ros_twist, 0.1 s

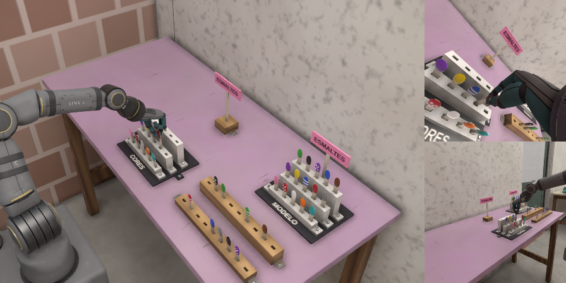R 497 164 120, 8 -7 -99, 99 -14 9, 0, tips 14 33 105, 15 46 106, 6 37 54. Base. Camera -12 -828 1046, 44 61 -66, 81 -58 0

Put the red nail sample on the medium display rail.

twist: {linear: {x: -0.010, y: 0.005, z: -0.029}, angular: {x: 0.00, y: 0.00, z: 0.00}}
gripper: {position: 0.000}
thumb: {thumb_x: 0.000, thumb_y: 0.000, thumb_z: 0.000}
index: {index_x: 0.000, index_y: 0.000, index_z: 0.000}
middle: {middle_x: 0.000, middle_y: 0.000, middle_z: 0.000}
cmd_vel: {linear: {x: 0.000, y: 0.000}, angular: {z: 0.00}}
